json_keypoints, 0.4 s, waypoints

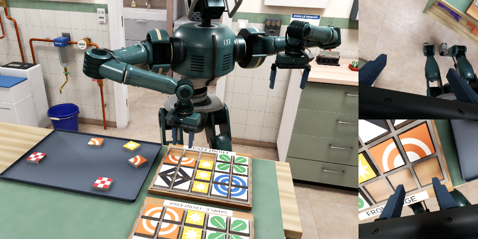R 357 -182 64, 2 0 -100, -60 -80 -1, 50. L 320 241 244, 0 0 -100, -22 -98 0, 110. Base. Camera 1247 -456 640, -85 25 -46, 26 96 3
{"right": {"points": [355.3, -181.7, 184.2, 378.1, -154.0, 64.4, 336.2, -210.1, 63.9]}, "left": {"points": [320.1, 240.9, 364.3, 305.6, 177.9, 244.1, 333.8, 304.8, 244.5]}, "base": [0.0, 0.0, 0.000]}

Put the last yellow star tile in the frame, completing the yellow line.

{"right": {"points": [278.8, -321.0, 182.8, 304.0, -296.9, 62.7, 254.1, -346.0, 62.8]}, "left": {"points": [319.7, 240.8, 364.6, 305.3, 177.9, 244.3, 333.5, 304.8, 244.9]}, "base": [-0.2, -0.1, 0.000]}
